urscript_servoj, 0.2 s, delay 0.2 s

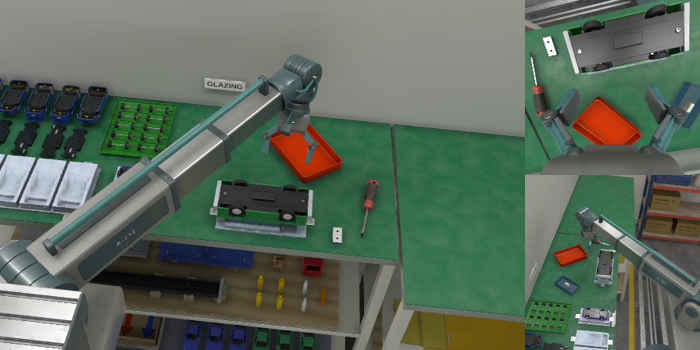R joints 38 96 135 155 -9 -112 -31, 571 -442 154, -30 6 -95, 16 99 1, 96. Torso joints 599. Base. Camera -562 -425 1337, 67 2 -74, 9 -99 5
servoj([0.6584, 1.6796, 0.135, 0.155, -0.1488, -1.9585, -0.5409])
rq_move(0)
set_torso([0.599])
set_base([0.000, 0.000, 0.0000])

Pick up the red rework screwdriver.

servoj([0.7917, 1.6594, 0.171, 0.191, -0.2089, -1.9303, -0.6678])
